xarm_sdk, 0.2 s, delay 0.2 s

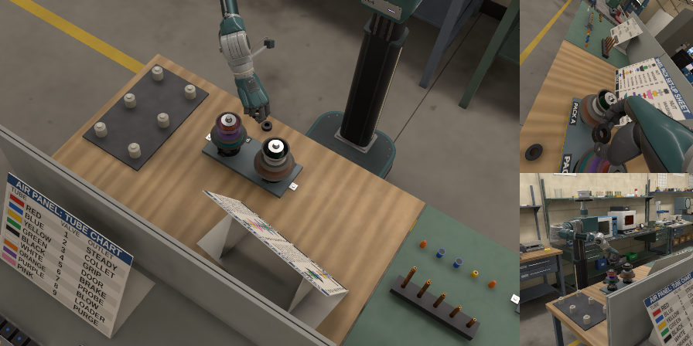R 565 -127 1045, 1 0 -100, 42 91 0, 26, tips 16 23 125, 24 65 126, 7 64 126, -10 43 56, -22 42 51. Base. Camera 1509 445 2506, -45 -26 -85, -55 83 4
arm.set_servo_cartesian([564.6, -127.2, 1045.5, 179.9, 0.8, 154.9])
arm.set_gripper_position(232)
arm.move_thumb(15.6, 23.2, 124.6)
arm.move_index(24.4, 64.9, 125.5)
arm.move_middle(6.6, 63.9, 125.6)
arm.move_ring(-10.1, 43.3, 55.8)
arm.move_little(-21.8, 41.8, 51.0)
base.move(0.0, 0.0, 0.0)

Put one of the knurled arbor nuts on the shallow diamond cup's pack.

arm.set_servo_cartesian([632.6, -195.9, 1067.1, 180.2, 0.4, 159.5])
arm.set_gripper_position(101)
arm.move_thumb(17.1, 41.9, 120.3)
arm.move_index(22.9, 55.2, 122.5)
arm.move_middle(6.2, 55.4, 122.5)
arm.move_ring(-10.2, 43.6, 55.4)
arm.move_little(-21.4, 41.8, 51.2)
base.move(0.1, -0.1, 0.0)
